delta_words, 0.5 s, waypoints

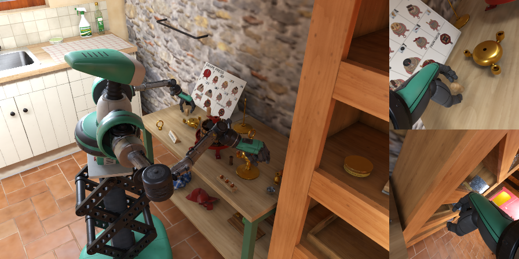R 260 829 1031, 40 91 -10, 89 -42 -19, 18, tips 15 24 124, 15 70 126, 6 43 74, -10 40 66, -21 39 60. L -57 1109 1933, -1 100 0, -100 -1 2, 41, tips 15 -19 125, 24 -75 126, 7 -75 126, -10 -40 66, -21 -40 59. Base. Camera 1889, 0 55 84, 100 1 0

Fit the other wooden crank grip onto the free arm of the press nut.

R right 0 close 1t500500500i500499500m500500499r500500500l499500500 L down 12 tipaway 0 close 5t500495500i500503500m500504500l500500500 B500500500
